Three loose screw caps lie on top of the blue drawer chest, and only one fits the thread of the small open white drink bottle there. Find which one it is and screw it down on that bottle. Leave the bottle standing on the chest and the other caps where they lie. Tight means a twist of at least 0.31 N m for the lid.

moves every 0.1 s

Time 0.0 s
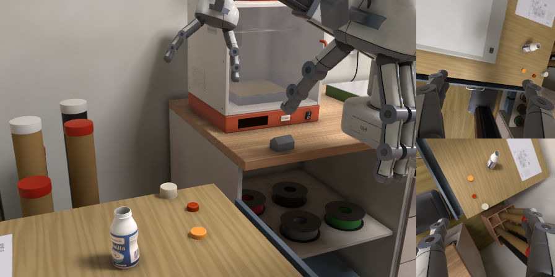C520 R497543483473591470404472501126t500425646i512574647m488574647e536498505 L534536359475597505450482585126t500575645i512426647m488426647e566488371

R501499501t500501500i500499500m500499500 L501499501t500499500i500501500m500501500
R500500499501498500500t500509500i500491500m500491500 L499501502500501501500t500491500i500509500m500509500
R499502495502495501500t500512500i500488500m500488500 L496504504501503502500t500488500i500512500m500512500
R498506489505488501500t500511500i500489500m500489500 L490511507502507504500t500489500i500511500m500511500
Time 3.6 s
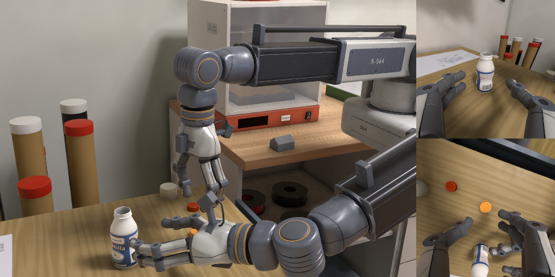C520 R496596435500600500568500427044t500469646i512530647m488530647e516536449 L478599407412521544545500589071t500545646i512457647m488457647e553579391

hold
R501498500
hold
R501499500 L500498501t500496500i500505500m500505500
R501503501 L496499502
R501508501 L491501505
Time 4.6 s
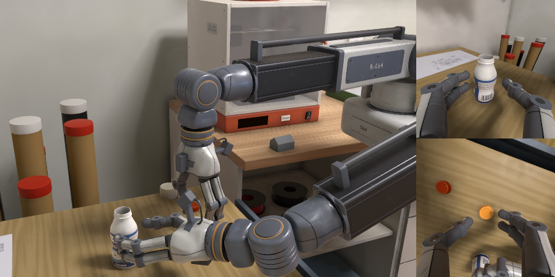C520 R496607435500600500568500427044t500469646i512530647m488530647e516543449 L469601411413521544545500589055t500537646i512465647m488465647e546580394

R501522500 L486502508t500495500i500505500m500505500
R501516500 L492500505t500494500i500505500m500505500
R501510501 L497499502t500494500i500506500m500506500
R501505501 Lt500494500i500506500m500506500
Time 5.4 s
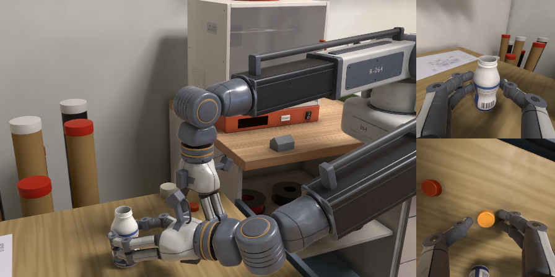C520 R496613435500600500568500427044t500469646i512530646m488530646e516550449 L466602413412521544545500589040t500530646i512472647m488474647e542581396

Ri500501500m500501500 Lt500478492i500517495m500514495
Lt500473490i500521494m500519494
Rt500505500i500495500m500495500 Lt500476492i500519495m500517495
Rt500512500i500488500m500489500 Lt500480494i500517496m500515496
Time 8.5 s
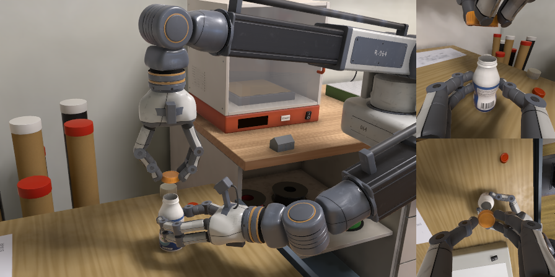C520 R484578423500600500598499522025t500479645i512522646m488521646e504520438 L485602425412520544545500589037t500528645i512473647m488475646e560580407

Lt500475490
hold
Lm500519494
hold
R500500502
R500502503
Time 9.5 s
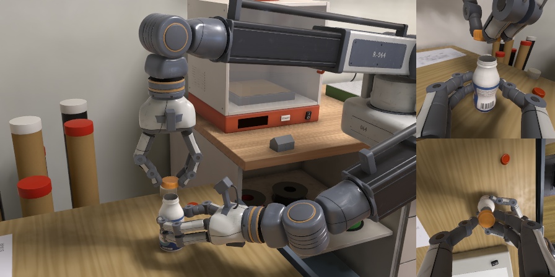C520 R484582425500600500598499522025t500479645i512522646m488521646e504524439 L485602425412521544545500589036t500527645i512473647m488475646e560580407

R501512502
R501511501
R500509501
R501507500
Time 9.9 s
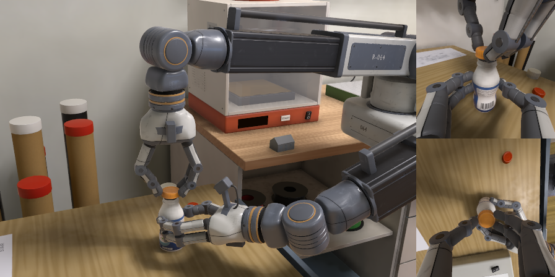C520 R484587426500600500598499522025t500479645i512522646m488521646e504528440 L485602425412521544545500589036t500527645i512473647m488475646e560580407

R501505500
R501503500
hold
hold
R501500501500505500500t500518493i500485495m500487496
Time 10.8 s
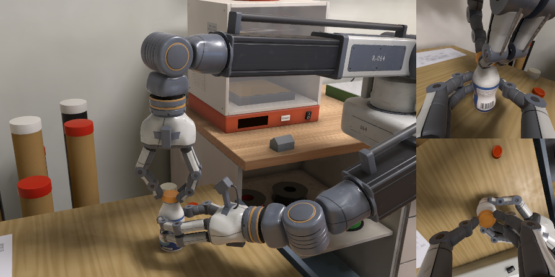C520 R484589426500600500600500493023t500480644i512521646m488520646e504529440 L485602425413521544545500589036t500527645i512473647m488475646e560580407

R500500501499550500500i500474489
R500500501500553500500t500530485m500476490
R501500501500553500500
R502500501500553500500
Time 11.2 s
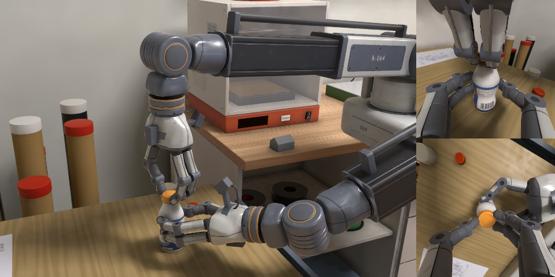C520 R484589426500600500571500429023t500480644i512521646m488520646e504529440 L485602425412521544545500589036t500527645i512473647m488475646e560580407

R502500501500553500500
R501500501500554500500
R501500500500553501500
R501500500500553501500
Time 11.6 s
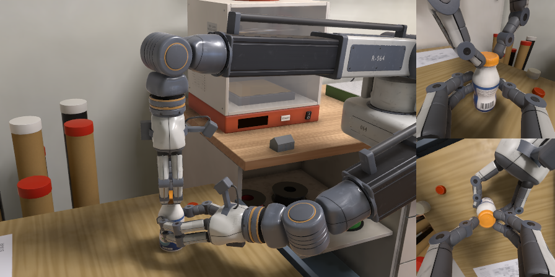C520 R484589426500600500504500400023t500480644i512521646m488520646e504529441 L485602425412521544545500589036t500527645i512473647m488475646e560580407

R502500500500553500500
R502500500499553500500
R502500500500553500500
R501500500500553500500
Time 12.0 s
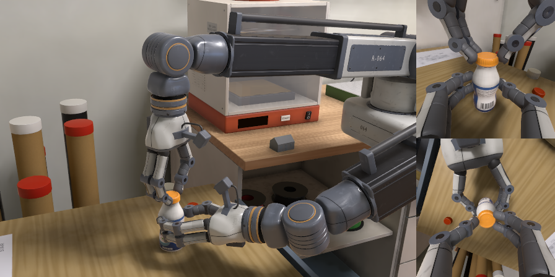C520 R485589426500600500435500424023t500480644i512521646m488520646e505530441 L485602425412521544545500589036t500527645i512473647m488475646e560580407

R501500500500553500500
R501500500500553501500
R501500499500554501500
R501500499500554500500
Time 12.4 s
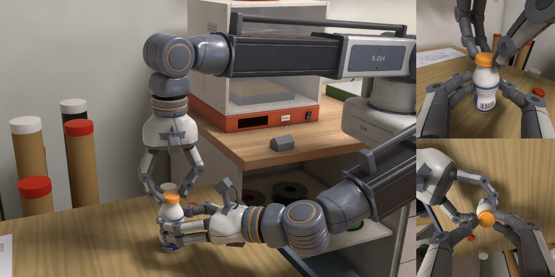C520 R485589426500600500401500488023t500480644i512521646m488520646e505530440 L485602425412521544545500589036t500527645i512473647m488475646e560580407

R501500500499553500500
R500500500500553500500
R500500500500553500500
R500500499500553500500
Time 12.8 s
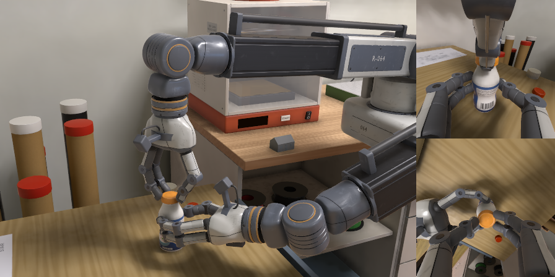C520 R485589426500600500419500558023t500480644i512521646m488520646e505530440 L485602425412521544545500589036t500527645i512473647m488475646e560580407

R500500500500551500500
R500500500500547500500
R500500500500543500500
R500500500500538501500
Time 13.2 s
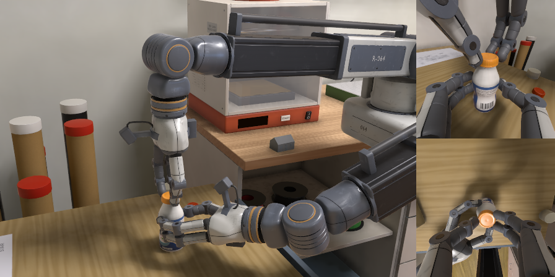C520 R485589425500600500472500596023t500480644i512521646m488520646e505530440 L485602425413521544545500589036t500527645i512473647m488475646e560580407

R500501501500532500500
R500501501500526500500 Lt500477492i500522493m500520493
R500500501500521500500
R500500501500514500500
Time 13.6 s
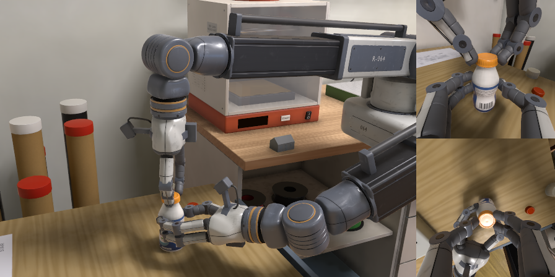C520 R484589425500600500509500600023t500480644i512520646m488520646e505530440 L485602426413521545546501589036t500526645i512472647m488474647e560580407

R501500501500509500500
hold
R501500501499503500500
hold
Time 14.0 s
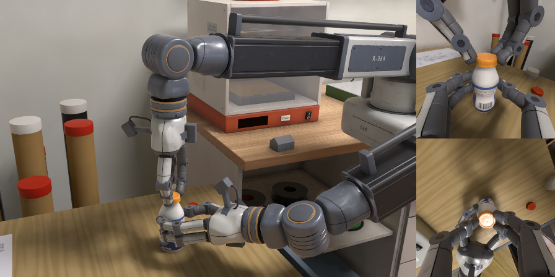C520 R484589425500600500516500599023t500480644i512520646m488520646e505530440 L485602426413521545546501589036t500526644i512472647m488474647e560580407

R501500501500502500500 Li500524492m500522492
hold
hold
Rt500523490i500480492m500481492
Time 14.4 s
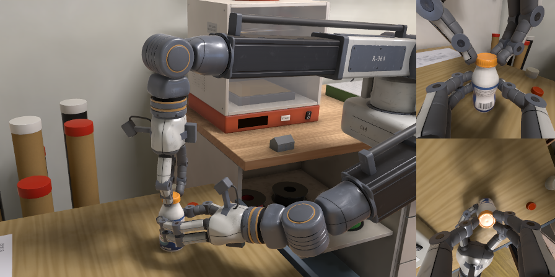C520 R484589425500600500516500599023t500480644i512520646m488520646e505530440 L485602426413521546547501588036t500526644i512472647m488474647e560580406

Rt500508497i500493498m500493498
Rt500499500i500501500m500501500
Rt500498500i500502500m500502500
R501499501t500498500i500504500m500503500
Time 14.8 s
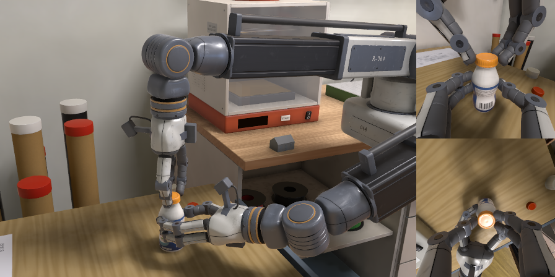C520 R484589425500600500517500599028t500477645i512522646m488523646e505530440 L485602425413521545546501589036t500526645i512472647m488474647e560580407

Rt500497500i500505500m500504500
Rt500489500i500511500m500509500
Rt500489500m500509500
Rt500492501i500507501
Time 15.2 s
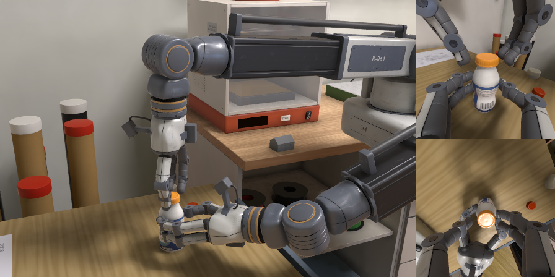C520 R485589425500600500518500598047t500467645i512532646m488531646e505530440 L485602425413521544545500589036t500527645i512473647m488475646e560580407

hold
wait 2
R501498500
R501496500
R501494501
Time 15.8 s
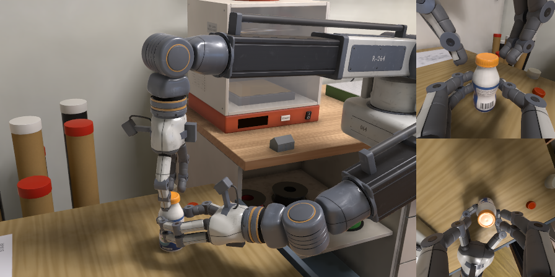C520 R485589425500600500518500598050t500466646i512533647m488533646e505530440 L485602425413521544545500589036t500527645i512473647m488475646e560580407

R502488502
R503481503
R506471504 L500497500
R508465506 L498493499
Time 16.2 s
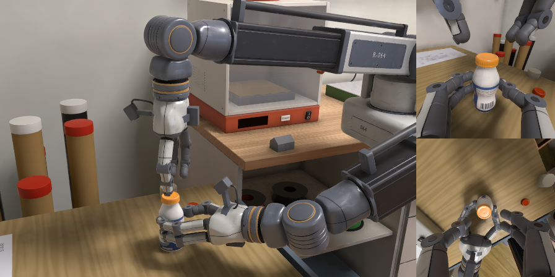C520 R486580427500600500518500598050t500466646i512533647m488533646e506524441 L484602425413521544545500589036t500527645i512473647m488475646e560580407

R511463508 L488489492
R513465509 L478488484
R513471509 L468492478
R512478508 L465498476
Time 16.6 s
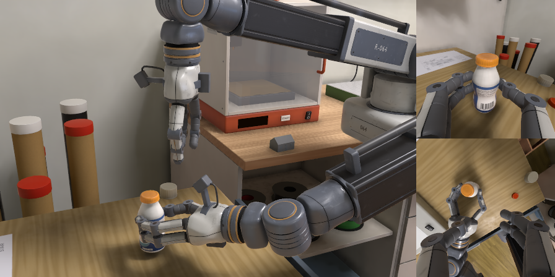C520 R491568430500600500518500598050t500466646i512533647m488533646e510512443 L474598419413521544545500589036t500527645i512473647m488475646e552578402

R509485507 L469503478
R506490505 L478507484
R504495503 L489507492
L496506498
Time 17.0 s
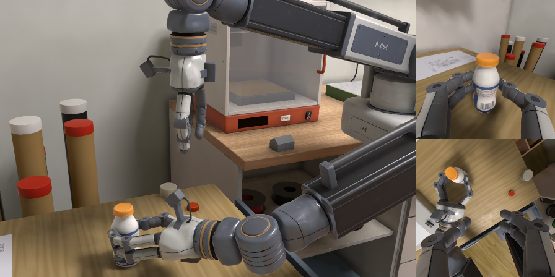C520 R493565431500600500518500598050t500466646i512533647m488533646e512509445 L466601413413521544545500589036t500527645i512473647m488475646e542581396

hold
hold
hold
Lt500482495i500517495m500515496
Lt500494499i500506499m500505499
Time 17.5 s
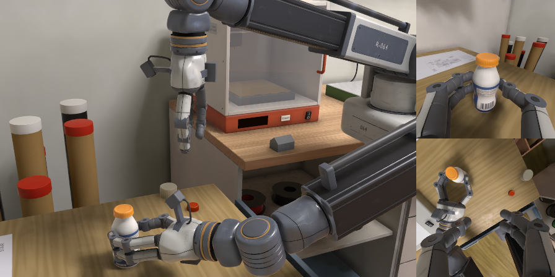C520 R493565431500600500518500598050t500466646i512533647m488533646e512509445 L466602413412521544545500589036t500527645i512473647m488475646e542582396

Lt500501500i500499500m500499500
Lt500502500i500498500m500498500
Lt500503500i500497500m500497500
Lt500503500i500496500m500496500
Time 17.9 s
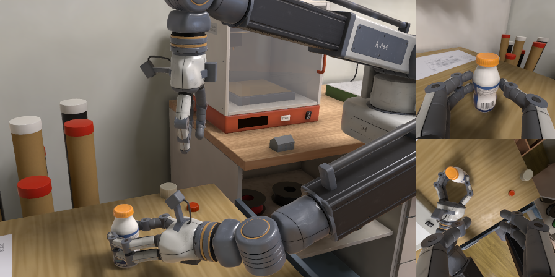C520 R493565431500600500518500598050t500466646i512533647m488533646e512509445 L466602413412521544545500589041t500530646i512471647m488473646e542582396

Lt500512500i500489500m500487500
Lt500513500i500487500m500485500
Lm500488500
hold
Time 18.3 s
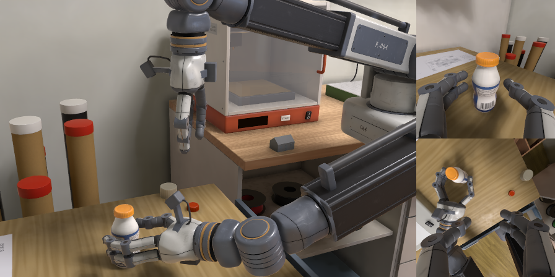C520 R493565431500600500518500598050t500466646i512533647m488533646e512509445 L466602413413521544545500589066t500542646i512459647m488460647e542582396

hold
hold
hold
L501498500
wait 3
L503497500
L507496498
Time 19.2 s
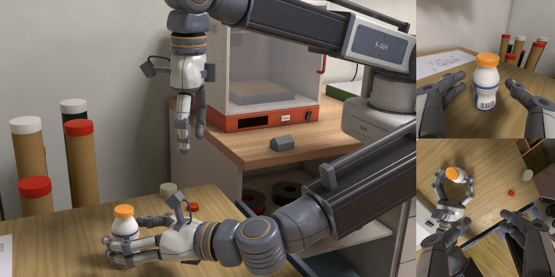C520 R493565431500600500518500598050t500466646i512533647m488533646e512509445 L466602413413521544545500589069t500544646i512457647m488458646e542582396

L513495495
L518495492
L523494490
L525494489
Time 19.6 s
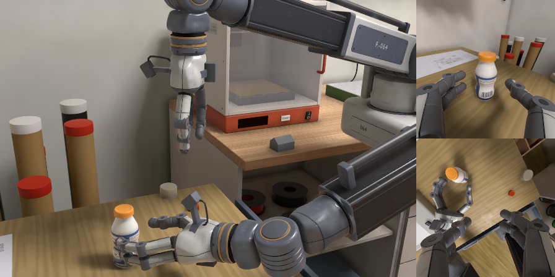C520 R493565431500600500518500598050t500466646i512533647m488533646e512509445 L474600409412521544545500589069t500544646i512457647m488458646e548580393

L526493489
L525493489
L522493491
L518495493
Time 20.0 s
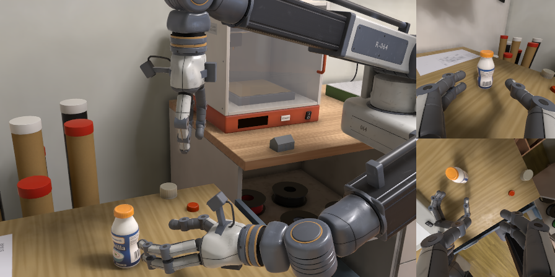C520 R493565431500600500518500598050t500466646i512533647m488533646e512509445 L483598405412521544545500589069t500544646i512457647m488458646e557578390

L513496495
L508497497
hold
hold
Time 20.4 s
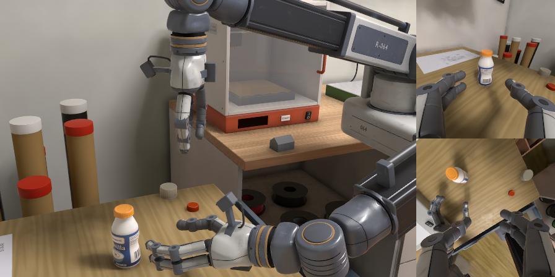C520 R493565431500600500518500598050t500466646i512533647m488533646e512509445 L485597403412521544545500589069t500544646i512457647m488458646e560577389

hold
hold
hold
hold
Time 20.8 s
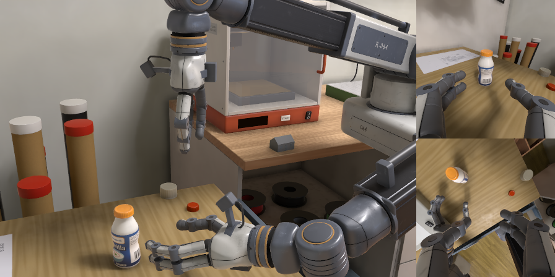C520 R493565431500600500518500598050t500466646i512533647m488533646e512509445 L485597403412521544545500589069t500544646i512457647m488458646e560577389

hold
hold
hold
hold
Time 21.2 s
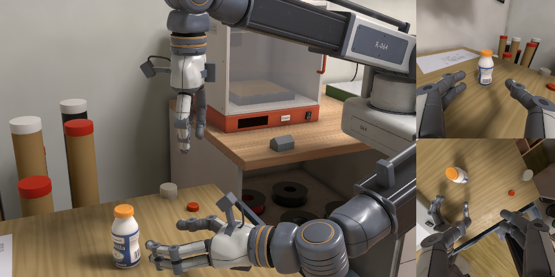C520 R493565431500600500518500598050t500466646i512533647m488533646e512509445 L485597403412521544545500589069t500544646i512457647m488458646e560577389

done
